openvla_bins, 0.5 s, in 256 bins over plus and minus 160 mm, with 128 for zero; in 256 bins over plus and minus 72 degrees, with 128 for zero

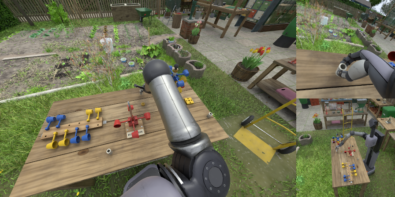R -55 -63 808, -48 45 75, 28 -74 62, 16, tips 13 25 104, 20 53 105, 5 54 105, -8 34 50. Base. Head -33 50. Camera 645, 0 -64 -77

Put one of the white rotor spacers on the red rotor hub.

128 125 124 128 128 128 3 128 128 128 128 128 128 128 128 128 128 129 127 128 128 128 128 128
